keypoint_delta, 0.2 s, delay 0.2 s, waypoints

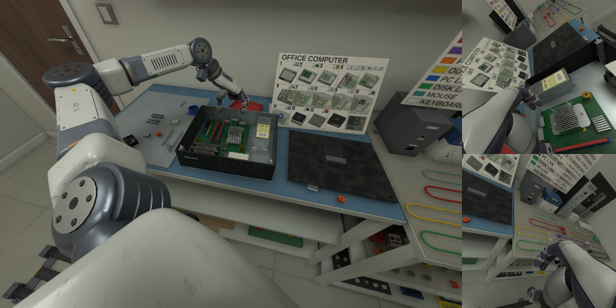R 453 320 -9, 0 100 0, 71 0 70, 37, tips 15 20 124, 24 73 125, 6 73 125, -10 40 66, -22 39 60. L 2 376 572, 0 100 1, -100 0 -2, 70, tips 15 -5 124, 23 -90 125, 6 -90 125, -10 -40 66, -22 -40 59. Base. Head 45 48. Camera 506, 0 74 67, 100 0 0

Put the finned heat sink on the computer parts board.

R499500500499501495505500503t500500500i500500500m500500500r500500500l500500500 L517538474498501517503500477t500501500i500500500m500500500r500499500l501500499 B500500500 E499500
